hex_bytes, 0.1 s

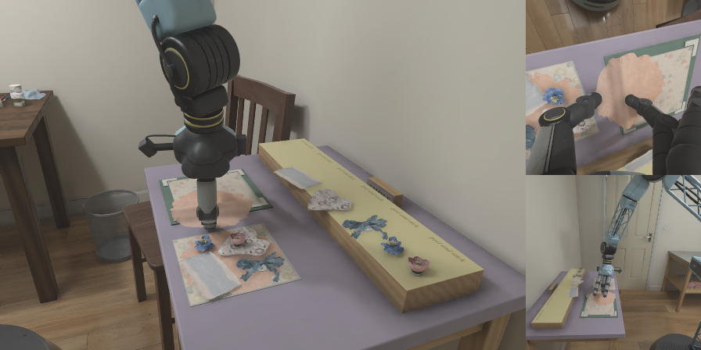R -94 341 606, -3 96 26, -10 -26 96, 40, tips 0 -32 176, 30 125 157, 0 31 178, -30 125 157. Base. Camera 373, 0 42 91, 100 -1 0

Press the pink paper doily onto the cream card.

7FD8058088477E97FCBB5800800800800800800800800800800800800800800800
